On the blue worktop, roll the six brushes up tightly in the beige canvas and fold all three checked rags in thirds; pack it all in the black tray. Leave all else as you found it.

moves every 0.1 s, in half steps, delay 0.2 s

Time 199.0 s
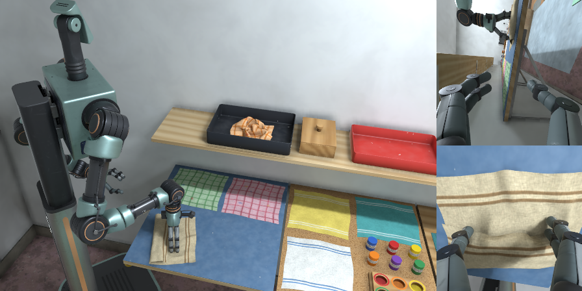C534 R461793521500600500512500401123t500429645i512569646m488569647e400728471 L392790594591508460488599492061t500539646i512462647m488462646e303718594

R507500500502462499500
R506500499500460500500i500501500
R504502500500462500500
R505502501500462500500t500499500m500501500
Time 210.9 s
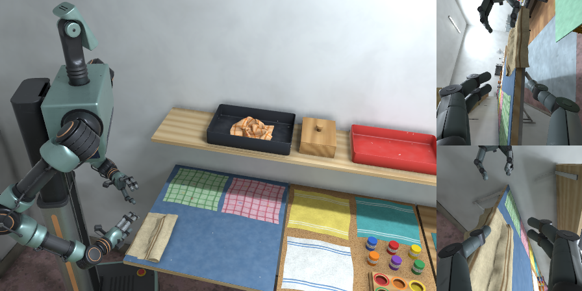C534 R417781521550520584534406502062t500460645i512539646m488539646e334710466 L412790574563508422486599499061t500539646i512462647m488462646e335718616

B501495437
B500495443
B500496453
B501496463
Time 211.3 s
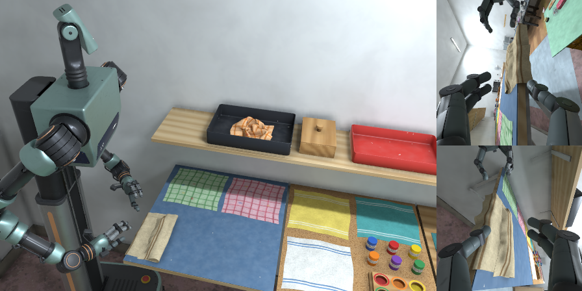C534 R411781510566520573534406495062t500460645i512539646m488539646e319710473 L417790563545508411486599502061t500539646i512462647m488462646e350718619

B501497473
B500499485
hold
hold
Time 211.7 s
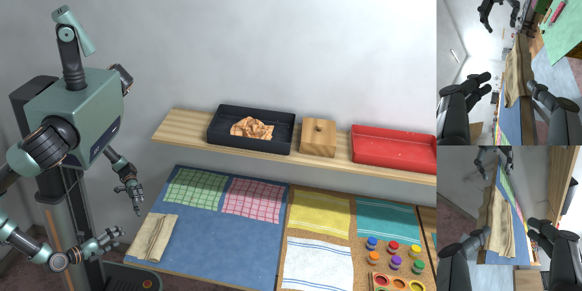C534 R408781504573520565533406491062t500460645i512539646m488539646e313710477 L419790557536508407486599503061t500539646i512462647m488462646e356718620

hold
hold
hold
R502512499498498492500t500501500m500499500 L502504499499502498500
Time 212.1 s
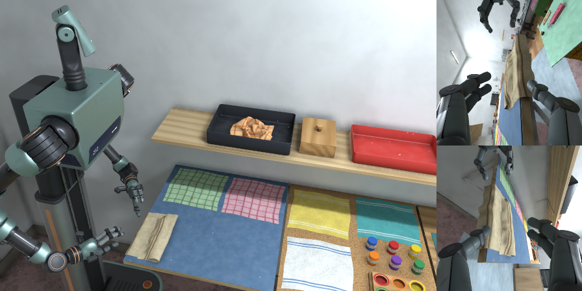C534 R407781505573520565533406491062t500460645i512539646m488539646e313710477 L419790557536508407486599503061t500539646i512462647m488462646e356718620

R500526500495496484500m500499500 L502510499499504494500t500499500i500501500m500501500
R502530499495496480500t500504500i500497500m500497500 L503512498498504492500t500495500i500503500m500503500
R502530499496498481500t500502500i500498500m500498500 L502512496499502494500t500499500i500501500m500501500
R502530499497498483500t500503500i500497500m500497500 L502512496499502494500t500496500i500503500m500503500
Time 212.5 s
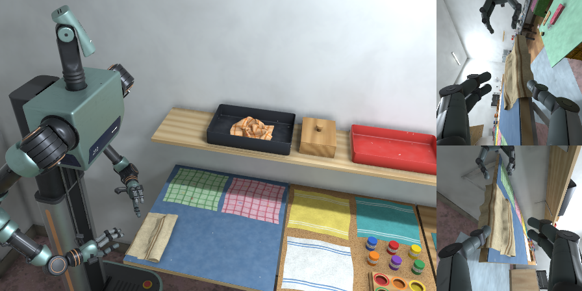C534 R407784505573515566526404494061t500460645i512539646m488538646e317714478 L419791557534506406489599503060t500539646i512462647m488462647e358720619

R500530500496496486500t500501500i500499500m500499500 L502514496t500499500i500501500m500501500
R502528499497496488500t500504500i500497500m500497500 L503514498498502497500t500499500
R502528499498496489500t500501500i500499500m500499500 L503514498500504496500t500499500
R502528499497496490500t500504500i500497500m500497500 L503516498t500500499i500501500m500501500
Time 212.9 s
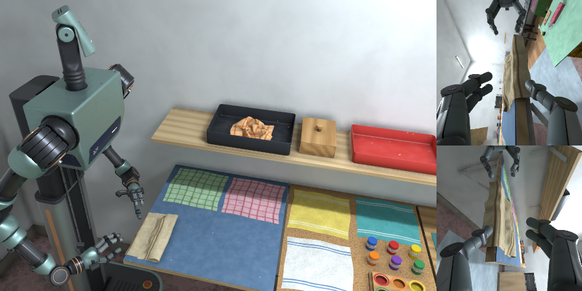C534 R407791505573507567513401497056t500463645i512536647m488536646e324721478 L419794556533504406493600502055t500536646i512464647m488464647e362723617

R501528497497498490500t500501500i500499500m500499500 L503518498499502498500t500499500m500501500
R501528497498498492500t500500499 L502518499t500496500i500503500m500503500
R502526499499496494500t500499500 L503516498499500498500t500500501i500501500m500501500
R502514499 L502510499501500497500t500501500i500501500m500501500
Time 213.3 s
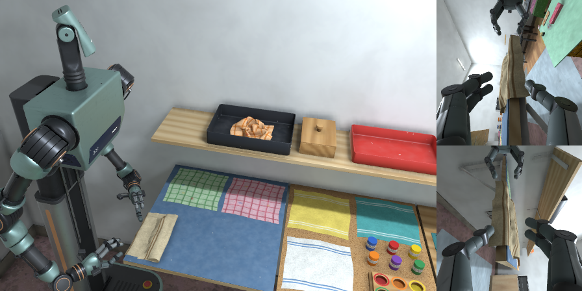C534 R407797504573503569505400498051t500466646i512534647m488534647e331726478 L420798556531502405495600501054t500535645i512465647m488465647e366726616

R500504500
hold
L500498500
R503500501 L502500499
